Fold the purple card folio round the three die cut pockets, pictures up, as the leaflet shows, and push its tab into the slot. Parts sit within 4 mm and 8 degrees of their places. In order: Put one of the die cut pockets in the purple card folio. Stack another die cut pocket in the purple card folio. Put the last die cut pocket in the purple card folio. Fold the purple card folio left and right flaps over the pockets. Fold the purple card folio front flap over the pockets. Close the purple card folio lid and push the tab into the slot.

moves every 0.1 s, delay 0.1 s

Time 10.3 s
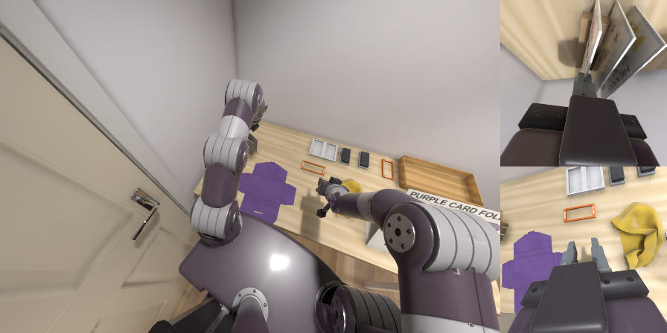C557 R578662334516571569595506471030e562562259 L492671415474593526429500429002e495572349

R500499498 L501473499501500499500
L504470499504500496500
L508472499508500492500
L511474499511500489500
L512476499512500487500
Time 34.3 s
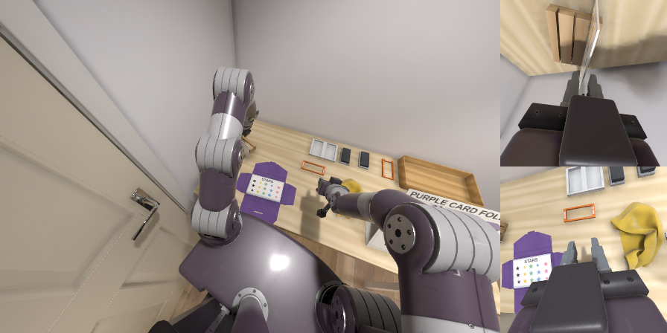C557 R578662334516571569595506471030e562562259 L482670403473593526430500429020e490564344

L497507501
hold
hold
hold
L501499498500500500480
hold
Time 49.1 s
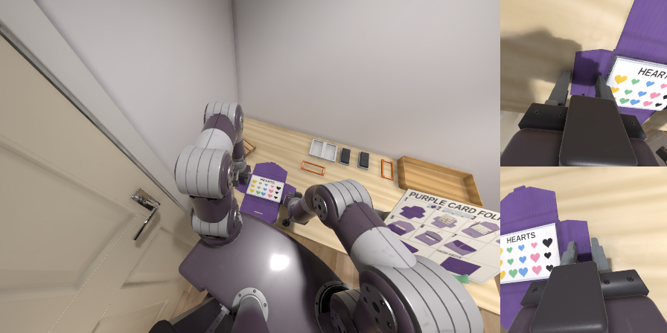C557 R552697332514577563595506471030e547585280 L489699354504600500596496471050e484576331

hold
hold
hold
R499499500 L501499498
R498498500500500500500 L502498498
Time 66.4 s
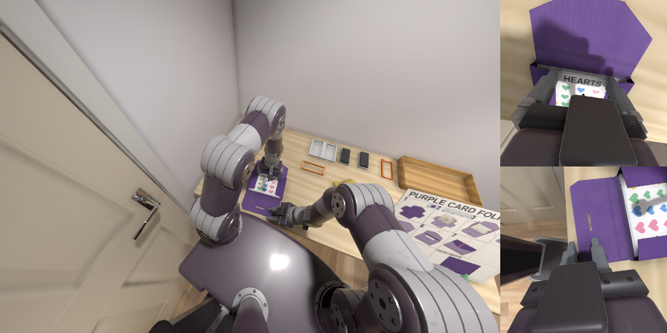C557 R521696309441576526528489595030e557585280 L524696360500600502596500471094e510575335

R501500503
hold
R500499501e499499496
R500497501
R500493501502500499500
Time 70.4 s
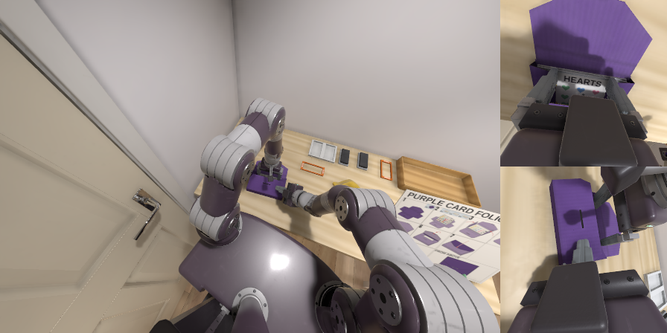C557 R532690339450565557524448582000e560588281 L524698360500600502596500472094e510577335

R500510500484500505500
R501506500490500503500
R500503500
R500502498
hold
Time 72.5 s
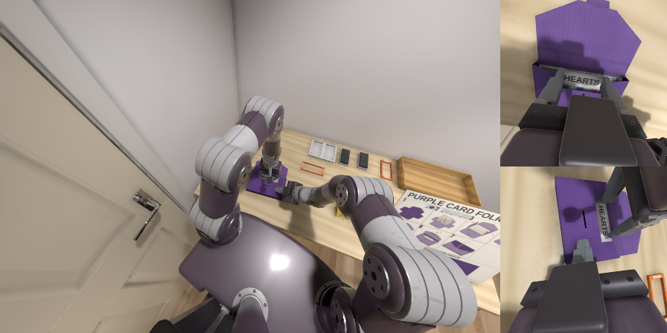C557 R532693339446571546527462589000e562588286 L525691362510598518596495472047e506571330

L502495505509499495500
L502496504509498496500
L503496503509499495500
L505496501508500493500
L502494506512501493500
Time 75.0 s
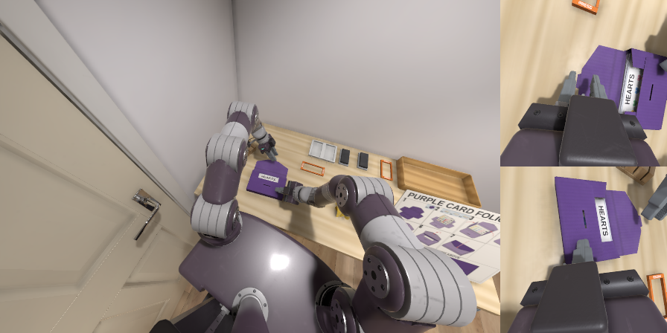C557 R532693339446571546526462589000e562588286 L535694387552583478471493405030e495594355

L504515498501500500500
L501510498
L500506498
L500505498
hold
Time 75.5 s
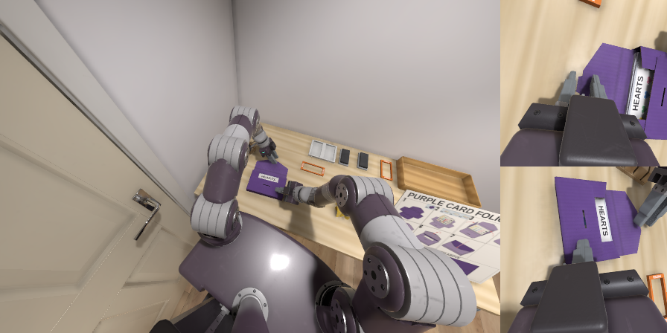C557 R532693339446571546526462589000e562589286 L535698387552583479471495404030e495598356

hold
hold
L500502497
L499499496
L499499496
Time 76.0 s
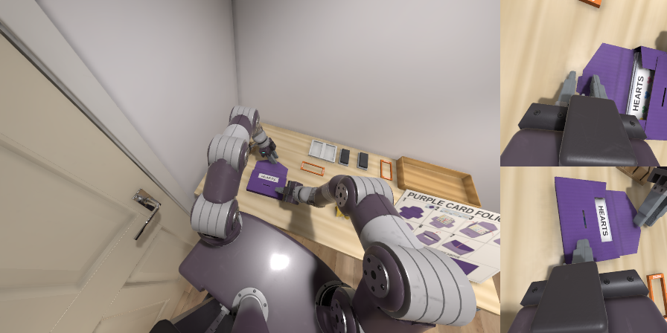C557 R532693339446571546526462589000e562588286 L535698387552583480471495404030e495597355

L499499496
L499499496
L500499497
hold
hold
hold
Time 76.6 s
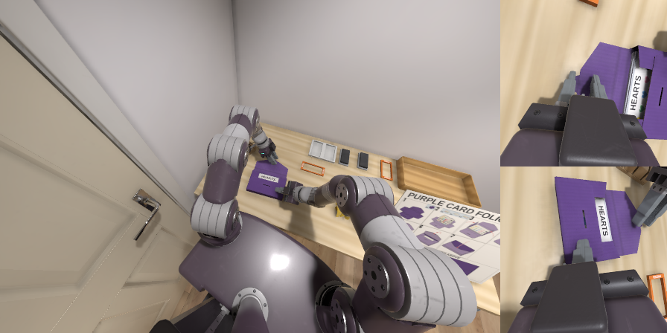C557 R532693338446571546526462589000e562588285 L535698385552583479471494404031e495597355

L500499498
hold
L500498498
L500497498
L500496498499500500500
L501497500497500501500
L501498501496500501500
L501501501497500501500
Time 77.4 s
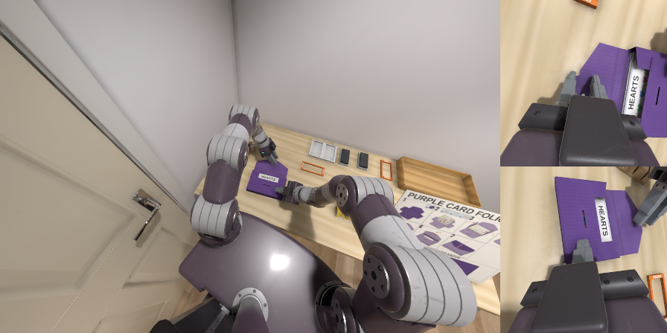C557 R532693339446571546526462589000e562588286 L535697386551583477471491405030e495597356

L501503501
L500503498
L499500496
hold
hold
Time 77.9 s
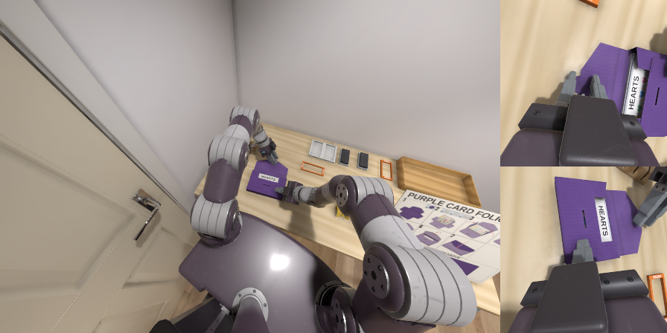C557 R532693339446571546526462589000e562588286 L535698385551583476471490405031e495598356

L500498498
L500496498
L500493497498500500500
L500491497497500501500
L500489497494500502500
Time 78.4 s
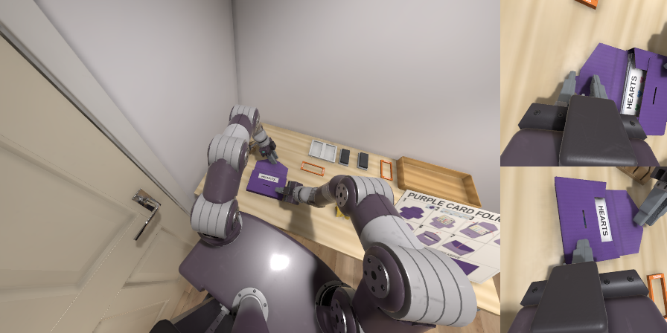C557 R532693338446571546526462589000e562588285 L535696385550582474472488405031e495596355

L500488497492500502500
L500492498495501502500
hold
hold
L500491495501500499500
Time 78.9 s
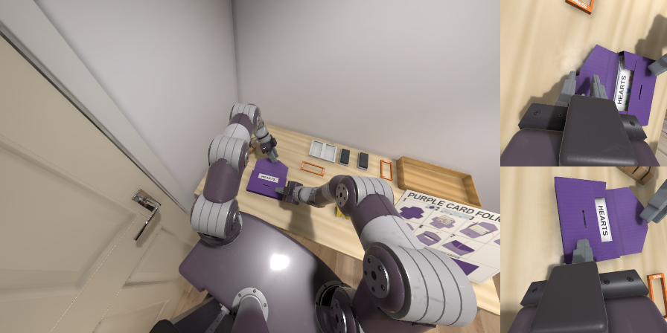C557 R532693338446571546526462589000e562588285 L535693385548582468471480406030e496596356

L498482492503500499500
L497481490505500499500
L497483488505500498500
L497483487505500498500
L497485486505500498500
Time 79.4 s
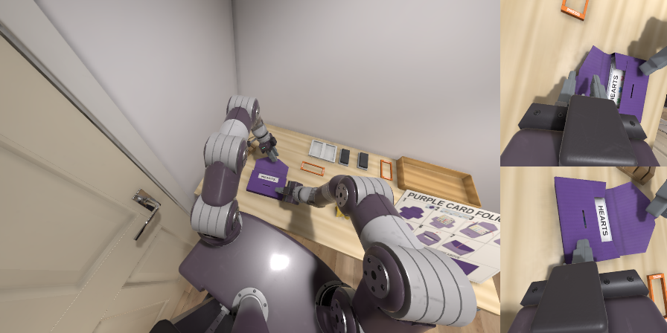C557 R532693338446571546526462589000e562588286 L533684381551583475472489405031e494582351

L498491490503501499500
hold
L500499499
hold
L500499499500500500495
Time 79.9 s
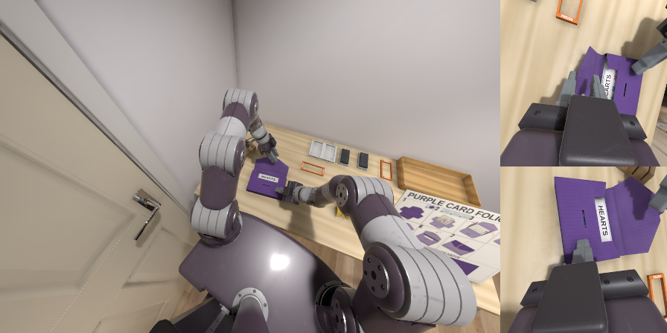C557 R532693338446571546526463589000e562588286 L533681378552583478471493405030e493579349

hold
hold
L500500500500500500495
hold
L501499500500500500495
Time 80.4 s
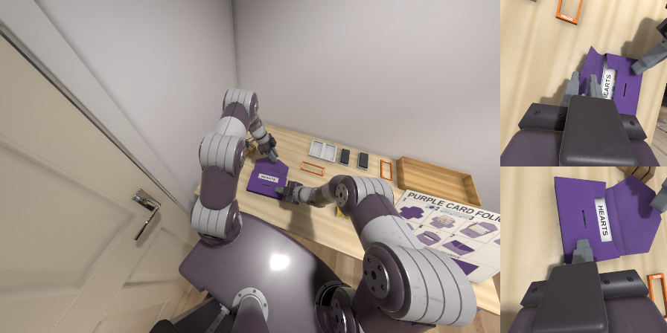C557 R532693339446571546526462589000e562588286 L533681378552583478471493405021e493579349

L501498500501500500500
L501499500501500500495
L500499500
L500499500501500499497
L501499500
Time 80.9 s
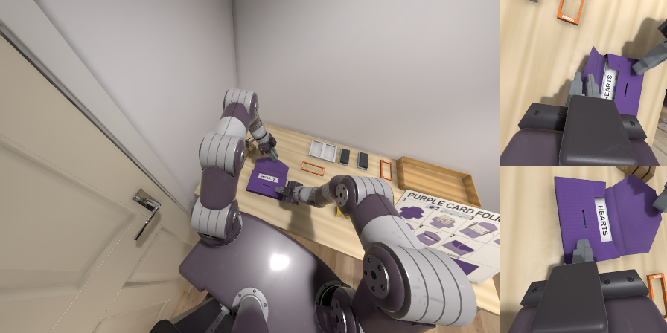C557 R532693339446571546526462589000e562588286 L533681378552583479471494404006e493579349

L501498500501500500497
L501498501
L501498502501500500500
L501499503503500499500
L502503506509500497500
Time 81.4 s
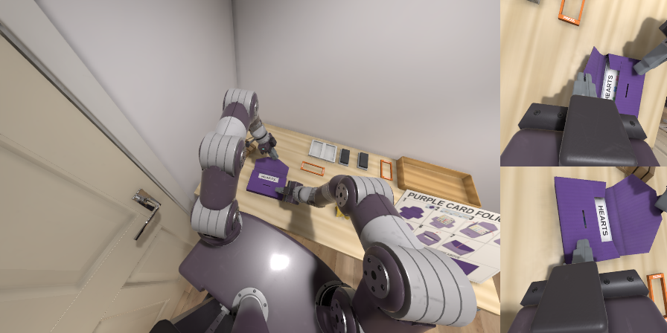C557 R532693339446571546527462589000e562588286 L533681379552583481471496404002e493579349

L503508509515500495500
R499504497 L503512510517500494500
L502514507517500495500
L501513505518500495500
L501511503518500495500
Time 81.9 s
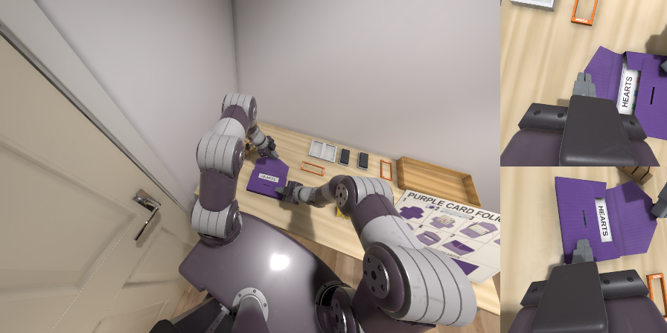C557 R532693339446571546527462589000e562588285 L535687384560580504472526408001e492582346

L500510501517500495500
L500508500517500495500
L500507499517500495500
L500506498517500495500
L500505498516500495500
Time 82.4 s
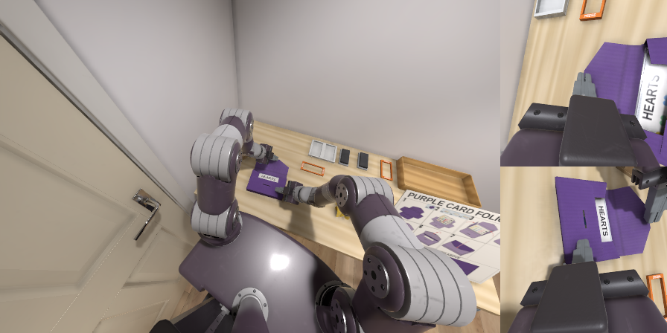C557 R532693339446571546526462589000e562588286 L535692385568568530477558422001e490591339

L500504498516500495500
L500503498516500495500
L500502498514500496500
L500501498508500498500e498511494
hold
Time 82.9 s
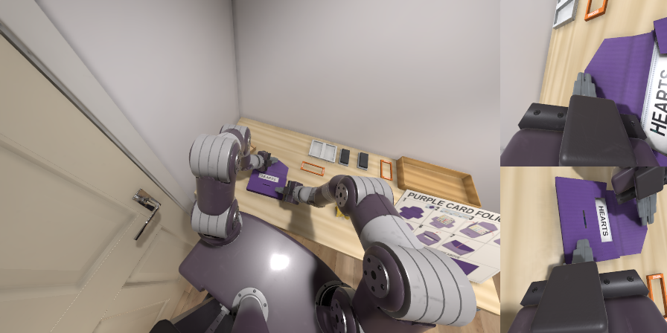C557 R532693339446571546526462589000e562588286 L535693385572550547482580442001e488599334

L500500498
hold
L500500498501501500529
hold
L500500498500500500500
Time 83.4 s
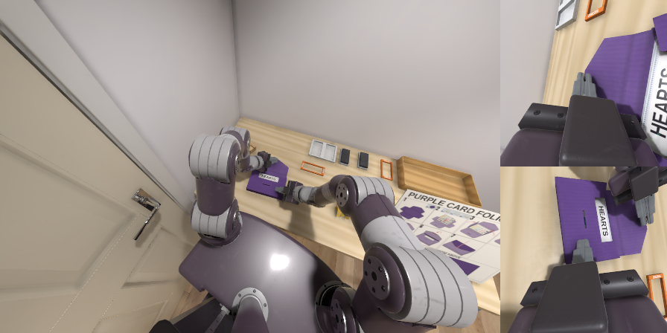C557 R532692339446571546527462589000e562588285 L535693385572550547482580443030e488599334

hold
L500500499497500500500
L501502499484500504500
L502504499470501509500
L501504500463501512500
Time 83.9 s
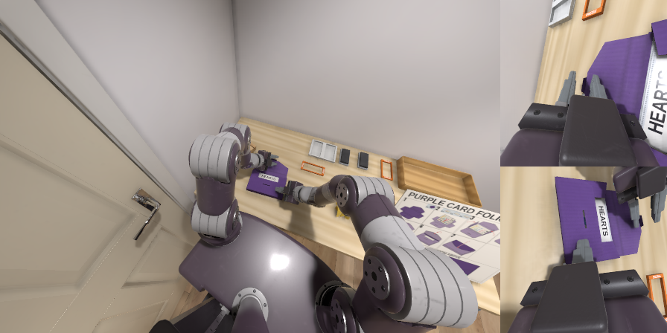C557 R532692339446571546527462589000e562588286 L535694385569564533478563426030e490594338

L500503501462500513500
L501501502462500513500
L500500501461501513500
L498501499464501513500
L496501496478500509500
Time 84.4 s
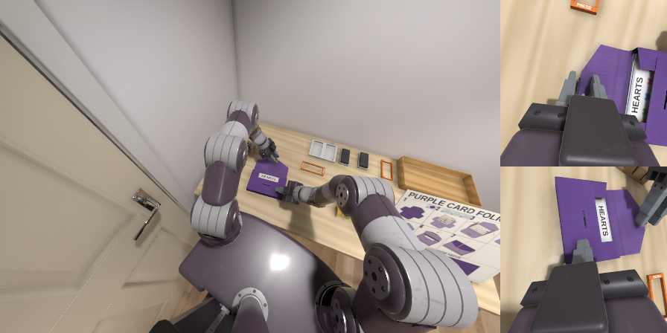C557 R532692338446571546527462589000e562588285 L536695385553582478471493405030e495594355

L496499493
L498494492501500500500
L499490494504500499500
L499487494504500499500
L498484493504500499500
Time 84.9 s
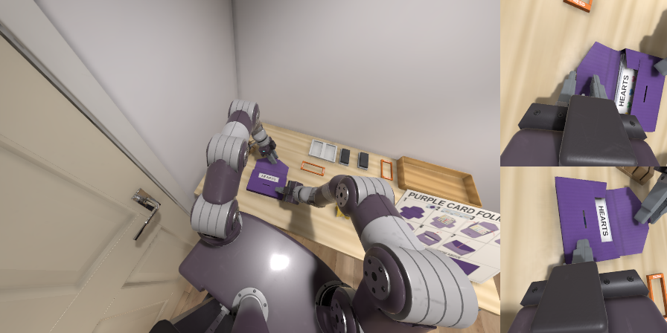C557 R532692339446571546527462589000e562588285 L534692382551583477472491405030e495590354

L498481490
L497479487
L496479484
L495481481
L494484478
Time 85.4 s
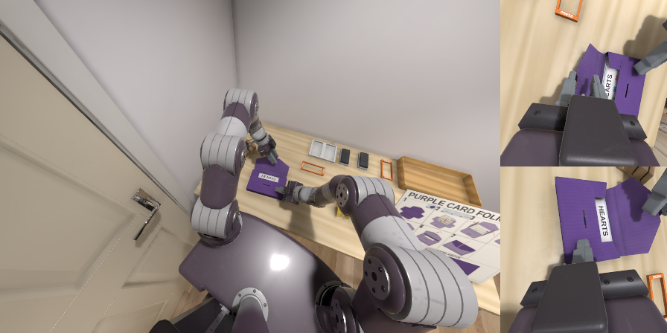C557 R532692339446571546527462589000e562588285 L532681375552583479472494404030e493577349

L493486475
L492489472
L491493470
L491498470
L491502470
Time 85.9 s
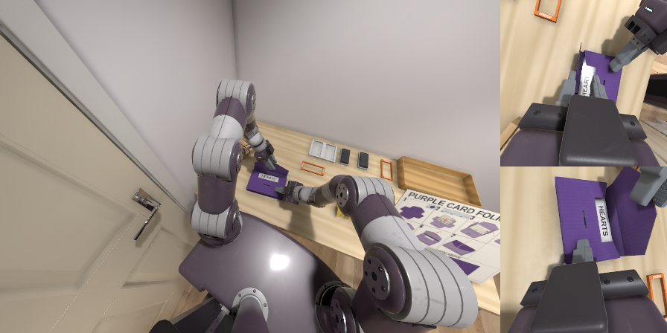C557 R532692339446571546527462589000e562588286 L527677359552583479472494404030e491567342

L492507472
L493510476
L496506486
hold
L500500498
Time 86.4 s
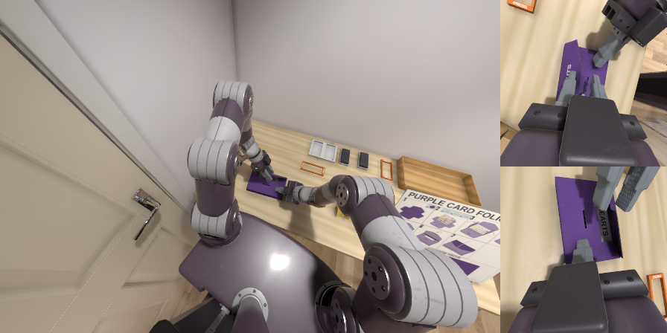C557 R532692339446571546526462589000e562588285 L525680351552583479471493404030e490567340

hold
hold
hold
L499506495502500499500
L497512491504500499500
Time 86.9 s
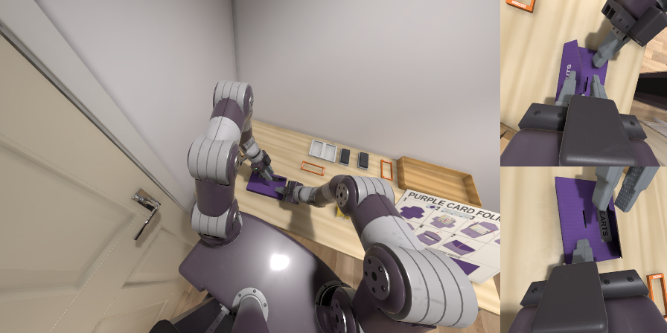C557 R532692339446571546526462589000e562588285 L524682350552583480471495404030e490568340

L498514494504500499500
L500514498504500498500
L501512501506500498500
L501509502507500499500
L500507502505500499500
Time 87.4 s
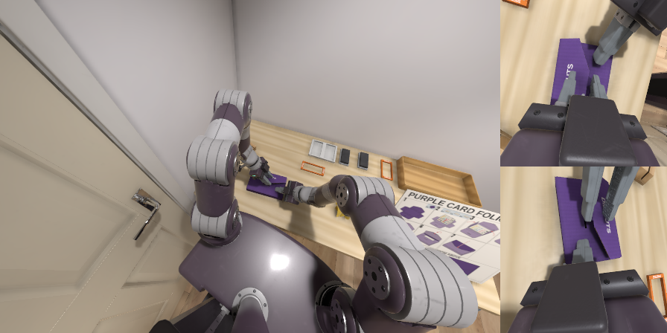C557 R532692339446571546527462589000e562588286 L524689349555583488471506405031e489574340

L500506501
L500505501501500500500
L500504500
L500503500
L500502499
